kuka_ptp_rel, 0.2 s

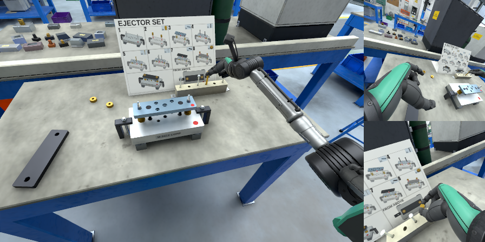R joints 46 39 -25 78 33 -46 78, 722 -310 107, 52 54 -66, 71 -70 -1, 0, tips 15 36 124, 16 60 125, 7 44 66, -9 40 57, -21 40 52. L joints 84 92 -80 101 143 -40 7, 518 327 231, 6 -84 -54, -100 -8 0, 54, tips 15 0 124, 15 -93 126, 6 -44 74, -10 -40 66, -22 -39 60. Torso joints 228. Base. Head -15 39. Camera 144 -22 478, 65 -20 -73, -26 -97 4

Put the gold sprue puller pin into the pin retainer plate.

R: PTP_REL {A1 1.75, A2 0.77, A3 0.61, A4 2.00, A5 1.74, A6 -3.32, A7 -0.87}
R: GRIP(0.0)
R: SET_thumb({thumb_x 0.8, thumb_y 0.2, thumb_z 1.1})
R: SET_middle({middle_x 0.0, middle_y 0.1, middle_z -1.4})
R: SET_ring({ring_x -0.4, ring_y 0.8, ring_z -1.1})
L: GRIP(53.8)
